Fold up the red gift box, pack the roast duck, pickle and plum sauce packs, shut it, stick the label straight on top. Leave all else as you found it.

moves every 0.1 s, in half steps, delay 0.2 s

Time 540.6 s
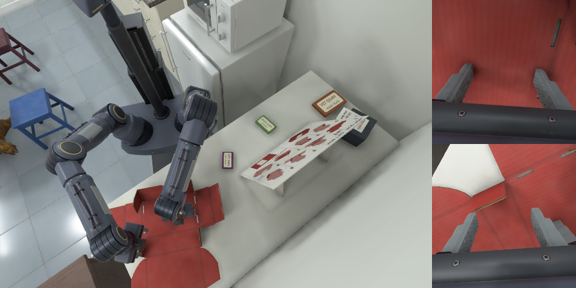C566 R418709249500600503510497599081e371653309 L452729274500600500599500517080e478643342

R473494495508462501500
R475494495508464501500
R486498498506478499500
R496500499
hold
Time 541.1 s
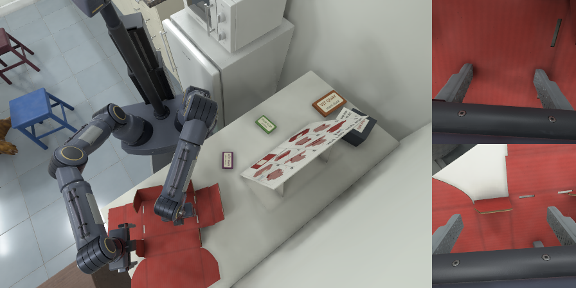C566 R412708248498599510480490597110e371657307 L452729274500600500599500517080e478643342

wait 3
R500500500
hold
hold
R500532500e489510493 L475510497502500498526
R502562500e481516490 L455496492501500496500
R500574502 L455510492
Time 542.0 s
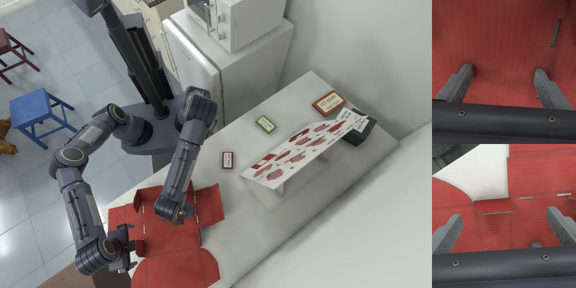C566 R412708247498599510480490597110e370658306 L452729274500600500599500517080e478643342

R499564506 L480528501
R500542514 L493534505
R496514517 L495532505
R496490517
R498480512
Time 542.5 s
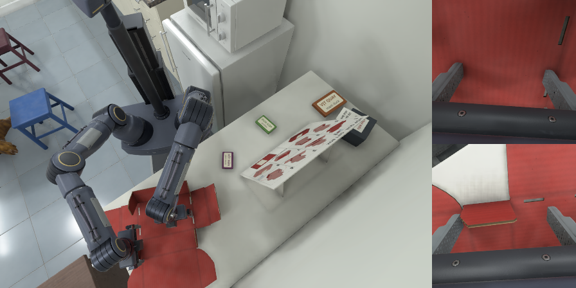C566 R413724249498599510480490597110e366659305 L445729272500600499599500517105e475644340

R498474512
R496472517
R495472523
R495474527
R494474529
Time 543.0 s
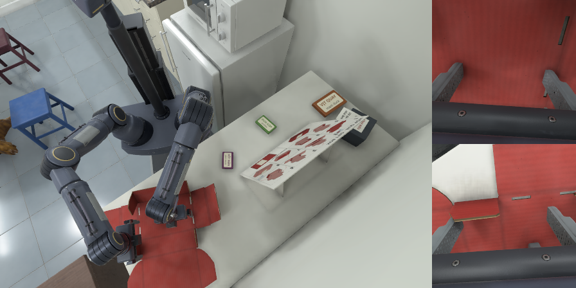C566 R412718253498599510480490597110e363654309 L445729272500600499599500517105e475644340

R494476535
R493482539
R491486541
R491490543
R493498541500500500494
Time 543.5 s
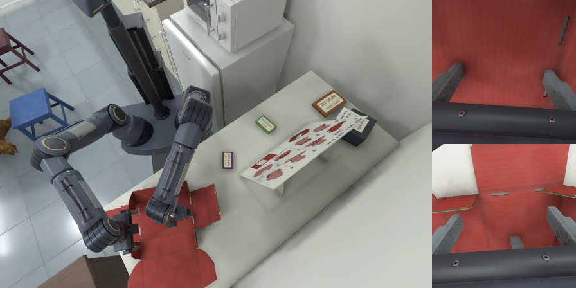C566 R410712262498599510480490597110e358647315 L445729272500600499599500517105e475644340

R493504525494500499500
R495508511486500498478
R497510504486500498500
R499510504490500497460
R501510504496500499469
